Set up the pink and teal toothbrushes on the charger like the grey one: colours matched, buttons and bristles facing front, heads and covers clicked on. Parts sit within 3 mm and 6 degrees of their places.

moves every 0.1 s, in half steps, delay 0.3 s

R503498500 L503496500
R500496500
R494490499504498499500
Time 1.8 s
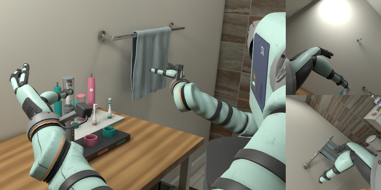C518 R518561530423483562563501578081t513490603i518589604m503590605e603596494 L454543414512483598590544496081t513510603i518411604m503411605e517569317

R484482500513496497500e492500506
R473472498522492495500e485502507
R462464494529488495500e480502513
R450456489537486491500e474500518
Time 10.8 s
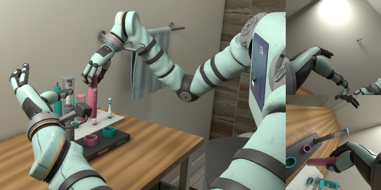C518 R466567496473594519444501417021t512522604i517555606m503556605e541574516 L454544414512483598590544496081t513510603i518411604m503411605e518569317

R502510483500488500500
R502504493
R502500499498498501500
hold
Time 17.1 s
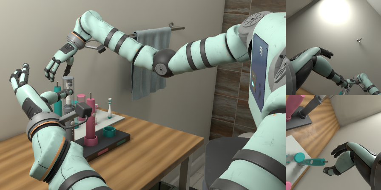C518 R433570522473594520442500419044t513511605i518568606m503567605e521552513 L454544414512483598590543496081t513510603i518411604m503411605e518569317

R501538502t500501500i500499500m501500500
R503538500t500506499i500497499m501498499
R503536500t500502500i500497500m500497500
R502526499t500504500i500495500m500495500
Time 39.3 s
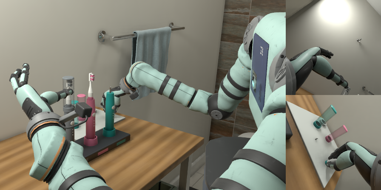C518 R474608546492598517403488521007t513528604i518547606m503549605e568587516 L454544414512483598590543496081t513510603i518411604m503411605e517569317

hold
hold
R503478488500494500500t501506499
R506458472500486500500
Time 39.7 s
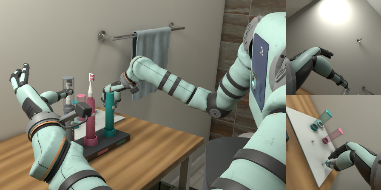C518 R474604546492598517403488521007t513528604i518546605m503549605e567586517 L454544414512483598590544496081t513510603i518411604m503411605e517569317

R508440455500478500500i499495499
R508428443500472500500t501506498e489490509
R508422437500466500500
R508424437500464500500
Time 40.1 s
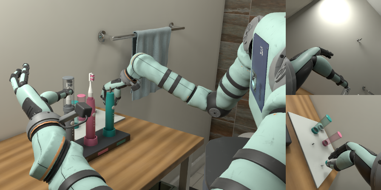C518 R474599543491598516402488516007t513528604i518546605m503549605e567586518 L454544414512483598590543496081t513510603i518411604m503411605e517569317

R510430438499464498500
R508432443497464500500
R507436445497464500500
R509440447499464498500
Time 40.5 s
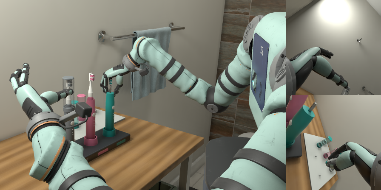C518 R476584530487598515401488493007t513528604i518546606m503549605e565582521 L454544414512483598590544496081t513510603i518411604m503411605e517569317

R508446450499464498500e474472518
R507452451498464501500
R506462454498462501500
R508474455499464498500
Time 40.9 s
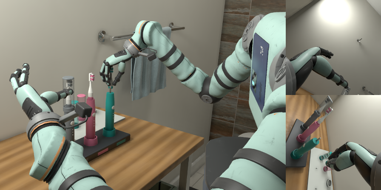C518 R477571518484598511406489467007t513528604i518546606m503549605e561576527 L454544414512483598590544496081t513510603i518411604m503411605e517569317

R507484458499468498500
R506494462497474500500
R505500471497480500500e488506489
R504502479500486500500
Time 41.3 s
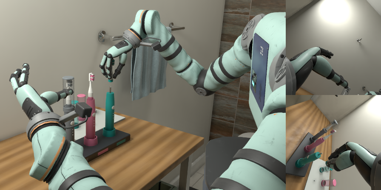C518 R478563508482598506419489443007t513528604i518546606m503549605e557571530 L454544414512483598590543496081t513510603i518411604m503411605e517569317

R503500488
hold
hold
hold
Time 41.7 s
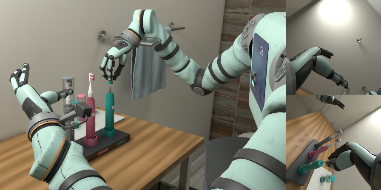C518 R479563501481598503429489431007t513528604i518546606m503549605e554571529 L454544414512483598590543496081t513510603i518411604m503411605e518569317

R502500499493494495500
R500500500487490490500
R500500500488490492500
R500500500492494493500
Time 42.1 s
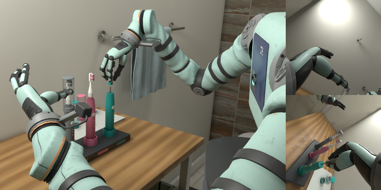C518 R479563500482598502430488430007t513528604i518546606m503549605e554571529 L454544414512483598590544496081t513510603i518411604m503411605e518569317

R502500499
R502502499
R502502499
R503502500
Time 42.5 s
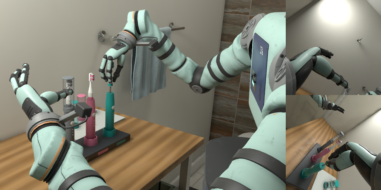C518 R478564500488599493433487427007t513528604i518546606m503549605e553569530 L454544414512483598590543496081t513510603i518411604m503411605e518569317

R503504500
R502504499
hold
hold
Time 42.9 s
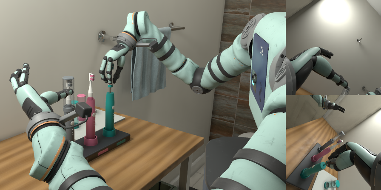C518 R479565500488599493433487427007t513528604i518546606m503549605e553569529 L454544414512483598590543496081t513510603i518411604m503411605e518569317

hold
R503498500498498501500
R503500500
R502506499t499506499i500495498
R502510499
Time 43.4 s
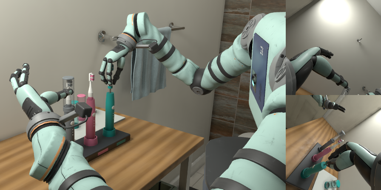C518 R478566500488599493433487427007t513528604i518546606m503549605e554570529 L454544414512483598590544496081t513510603i518411604m503411605e518569317

R504514499500500503500
R503518500499500506500
R501518502499500506500e505526478
R502514499498500504500t502506498i499497499m501497499
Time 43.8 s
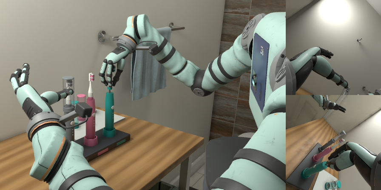C518 R479568500487599492434486426006t512528604i518545605m503549605e554571528 L454543414512483598590544496081t513510603i518411604m503411605e518569317

R502516499
R501520502t501504499i500499500m500497499
R501522502t499501500i501500500m500499500
R500520500t499499500i500501500m499500500
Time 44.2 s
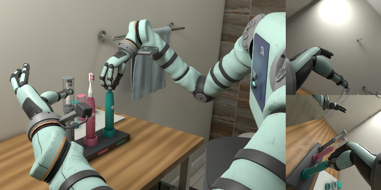C518 R479570500484598491435483426005t512529604i518544605m503550605e556575525 L454544414512483598590544496081t513510603i518411604m503411605e517569317

R498514501500500500500t499499500i500502500m500502500
Rt499498500i500503500m500502500
R500512503t499498500i500503500m500503500
Rt499495500i500508500m500506500
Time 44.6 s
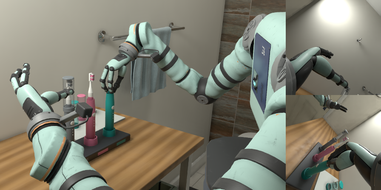C518 R479572500483598491435482426007t513527604i518544605m503550606e557577524 L454543414512483598590544496081t513510603i518411604m503411605e517569317

Rt500488500i500514501m500510500
Rt500488500i500515501m500510500
Rt501493500i500511500
hold
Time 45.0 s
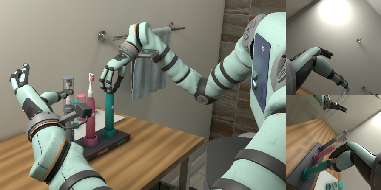C518 R479572500483598491435482426016t512524605i518550605m503555606e557577524 L454544414512483598590544496081t513510603i518411604m503411605e517569317

hold
R500488503
R500460503
R501424502e475454530
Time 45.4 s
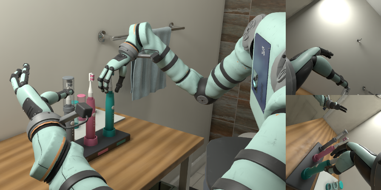C518 R479572500483598491435482426036t513515605i518563605m503563606e557577524 L454543414512483598590544496081t513510603i518411604m503411605e517569317

R501408502501502502500e468442533
R484446518510506502500e471458518
R463498537518510503500t500498500i500502500m500502500e475488497
R453534553519512505500t500495500i500505500m500506500e480510478
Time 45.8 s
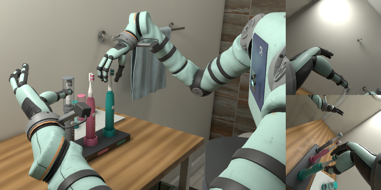C518 R478561501483598492435483426037t513515605i518564605m503564606e554571528 L454544414512483598590543496081t513510603i518411604m503411605e517569317

R448554563519512505500e483522470
R447558568519512505500e482520468
R450560571519512505500e479518471
R450558571519510505500
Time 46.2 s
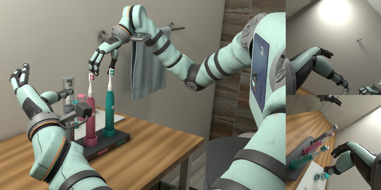C518 R470562510481598504430489430043t513512605i518567605m503567606e549567529 L454543414512483598590544496081t513510603i518411604m503411605e517569317

R453556569518510503500
R458552562515508503500
R463546553514506504500
R474536538
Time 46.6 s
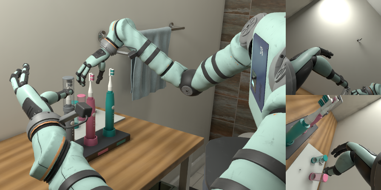C518 R458576526480596518425496434047t513510605i518568605m503569606e544570523 L454544414512483598590543496081t513510603i518411604m503411605e518569317

R484522525505504503500
R493510513
R500502503
R503498497503500500500
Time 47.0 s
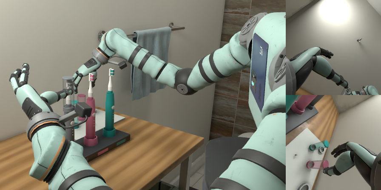C518 R450585537479594525422499437047t513510605i518569605m503569606e540568521 L454544414512483598590543496081t513510603i518411604m503411605e518569317

hold
R503500500t500504500i500497500m500497500
R500510503i500499500m500499500
R498520504t500509499i499495500m500497499
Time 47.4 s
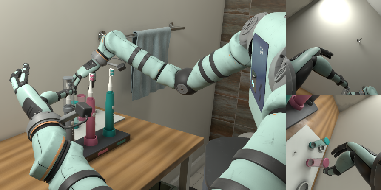C518 R450586538479594527422500438047t513510605i518569605m503569606e540568521 L454544414512483598590544496081t513510603i518411604m503411605e518569317

R500526503t500501500i500499500m500499500
R503526500t500505500i500496500m500497500
R503520500t500501500i500498500
R502514499t500504500i500495500m500495500
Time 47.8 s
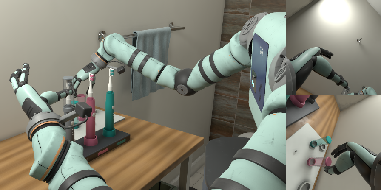C518 R449590539479594527422500438038t513516604i518565605m503567605e540569521 L454544414512483598590543496081t513510603i518411604m503411605e518569317

Rt500504500i500495500m500495500
Ri500495500m500495500
Rt500504500i500495500m500495500
Rt500499500i500499500m500495500
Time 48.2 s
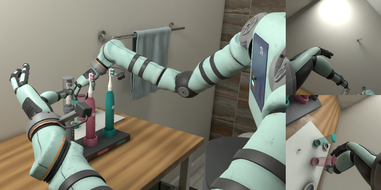C518 R449594539479594527422500438032t513518604i518562605m503563605e541570520 L454544414512483598590544496081t513510603i518411604m503411605e518569317

Rm500495500
Rt500503499i500497499m500499499
R503490500t501511498i500493499m500499499
R503480500t501512498
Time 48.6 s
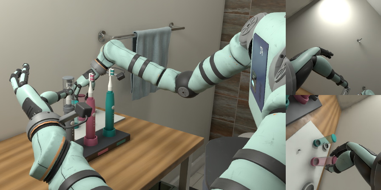C518 R449594539479594527422500438027t513519605i518559606m503558606e541570520 L454544414512483598590544496081t513510603i518411604m503411605e518569317

R502472499t501512497i499493498m501497499
R502470499t500512497i499492498
R502480499
R502490499m500496499
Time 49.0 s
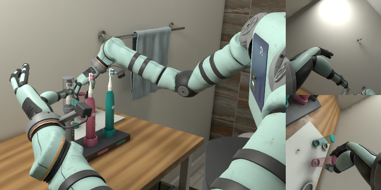C518 R449592539479594527422500438024t513521604i518558606m503558605e541570520 L454544414512483598590544496081t513510603i518411604m503411605e518569317

Rt501511498
hold
R505494496
R507476489500498500500
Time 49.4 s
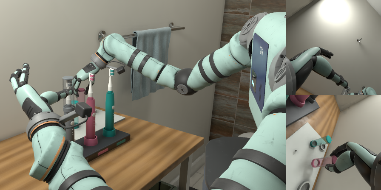C518 R449589539479594527422500438024t513521604i518558605m503558605e540569521 L454544414512483598590543496081t513510603i518411604m503411605e518569317

R511456481e494496499
R517432471497496500500e494492502
R524416460497492500500t501512497i500491498
R528410455499490498500t501514496i500490497m500495498
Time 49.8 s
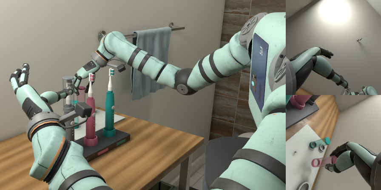C518 R450586538478594527422500437024t513521605i518558605m503558605e540569521 L454544414512483598590543496081t513510603i518411604m503411605e518569317

R530408451497490497500t501515496i499489497
R529410446496490498500t501516495
R526414443496488498500
R524416437496486498500e479460512
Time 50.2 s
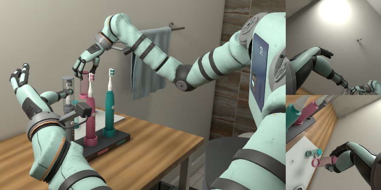C518 R455568529477594525426500433023t513521605i518557605m503557605e540566523 L454544414512483598590544496081t513510603i518411604m503411605e518569317

R521418434496488498500e476456509
R519422428496488498500e475452507
R518426424495486497500e474450506
R519436418495484497500e472454500
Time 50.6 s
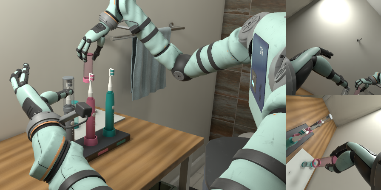C518 R460550516476595521432499427023t513522604i517557605m503557605e537558527 L454544414512483598590544496081t513510603i518411604m503411605e517569317

R519446415496484498500e471462493
R519462418494484499500e474476487
R518482427493486498500e480490485
R515496445496490498500e487502484
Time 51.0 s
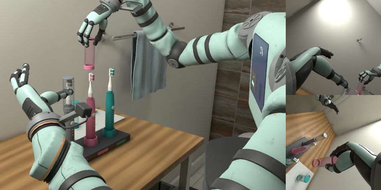C518 R463536498476596516440498420023t513522604i517557605m503557605e532548529 L454544414512483598590543496081t513510603i518411604m503411605e518569317

R512502464497494500500
R508502481
hold
hold
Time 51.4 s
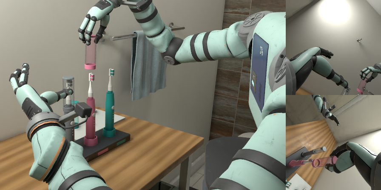C518 R466533484475596512447497415023t513522604i517557605m503557605e528545526 L454543414512483598590544496081t513510603i518411604m503411605e518569317

hold
Rt500515496i500489497m501495499
hold
R504496502
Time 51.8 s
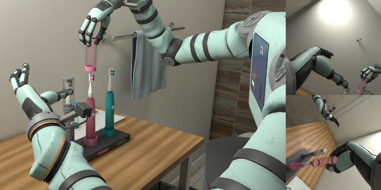C518 R467534483475596511448496415023t513522604i517557605m503557605e528545525 L454544414512483598590543496081t513510603i518411604m503411605e518569317

hold
hold
hold
R502504499
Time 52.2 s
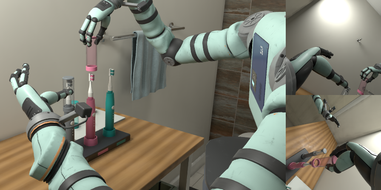C518 R467534483475596511448496415023t512522604i518557605m503558605e528545526 L454544414512483598590543496081t513510603i518411604m503411605e518569317

R502510499
R503518500
R503526500
R500540500
R501554502e513554482
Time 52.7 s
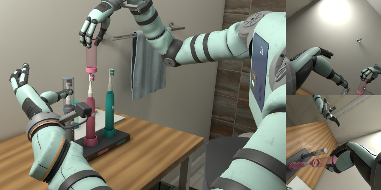C518 R467535483475596511448496415023t512522604i518557605m503558605e528546525 L454544414512483598590543496081t513510603i518411604m503411605e518569317

R501558502
R500554500
R502540499
R503526500
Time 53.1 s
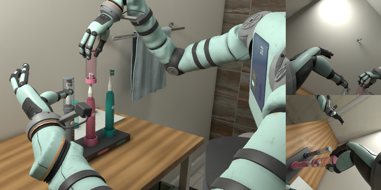C518 R467544483475596511448496415023t512522604i518557605m503558605e531555523 L454544414512483598590543496081t513510603i518411604m503411605e518569317

R503512500
hold
Rt502515496
hold
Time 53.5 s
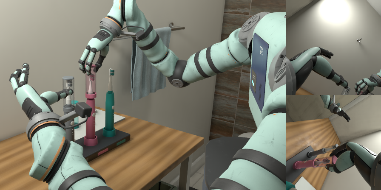C518 R466554483475596511448496415023t512522604i518557605m503558605e534563521 L454544414512483598590544496081t513510603i518411604m503411605e518569317

R503496500
hold
R502498499498500501500
R502500499
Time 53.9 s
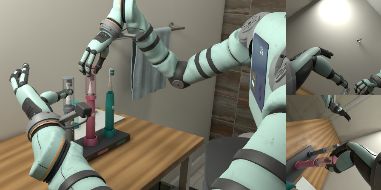C518 R466555483475596511448496415023t512522604i518557605m503558605e535563521 L454544414512483598590543496081t513510603i518411604m503411605e518569317

R503502500
R503502500
R502502499
R503502497
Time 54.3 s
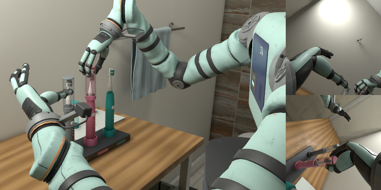C518 R466555483475596510448495415023t513522604i518557605m503558605e535563521 L454544414512483598590543496081t513510603i518411604m503411605e518569317

R504502499
R503500500
hold
hold
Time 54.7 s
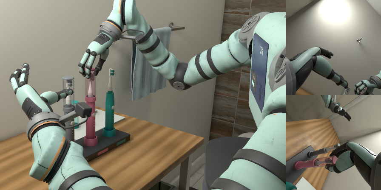C518 R466556483475596510448495415023t513522604i518557605m503558605e535564520 L454544414512483598590543496081t513510603i518411604m503411605e518569317

R502500499503500500500t503518495i499486496m500493498
R503502497504500502500t503524492i499482494m500491497
R503504497t503525491
R503508500t503527490i498481493m501491496e501514489
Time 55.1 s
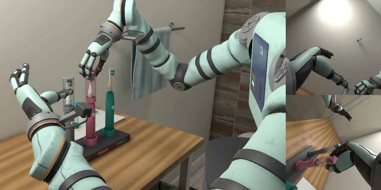C518 R466557483475596511447496415023t513522604i518557605m503558605e535565520 L454544414512483598590543496081t513510603i518411604m503411605e518569317

R503512500
R503514500
R501518502m501491497
R500520503
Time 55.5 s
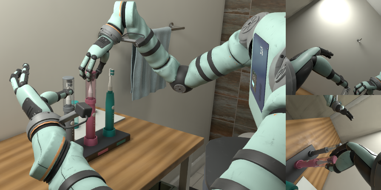C518 R466558483474596512448496415022t513522604i518556605m503557605e536566519 L454544414512483598590544496081t513510603i518411604m503411605e518569317

hold
hold
Rt502521493i500486496m501493498
Rt501507498i500495499m500498499
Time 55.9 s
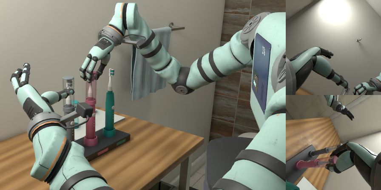C518 R467559483474596512448496415022t512522604i517556605m503557605e536567518 L455543414512483598590544496081t513510603i518411604m503411605e517569317

R498514504t500499500i500501500m500501500
Ri500502500m500501500
R501504502t501499500i500502500m500502500
Rt501499500i500502500m500502500
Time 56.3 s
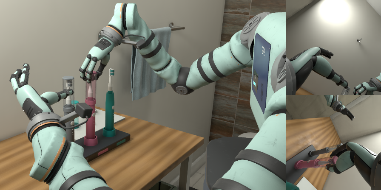C518 R467559483474596512448496415023t512521604i517556605m503557605e536567518 L454544414512483598590544496081t513510603i518411604m503411605e517569317

R504494499t501494500i500506500m500506500
Rt501489500i500512500m501511500
Rt501491500i500509500m501508500
Rt500495500
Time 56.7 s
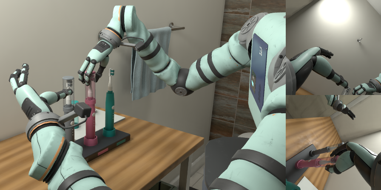C518 R466561483474596512448497415029t512518604i517559605m503560605e537568518 L454544414512483598590543496081t513510603i518411604m503411605e517569317

Rt500499500
R503494500
R503474500
R500458503500502500500
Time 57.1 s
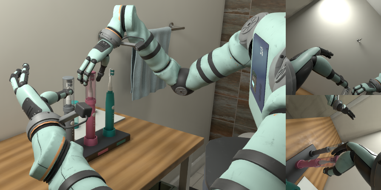C518 R466561483474596512448497415047t513509604i517569605m503569605e537568518 L454544414512483598590544496081t513510603i518411604m503411605e517569317

R478472518500508500500e480478498
R456494538503514500500e480492485
R454526555504518502500
R461550567504518502500
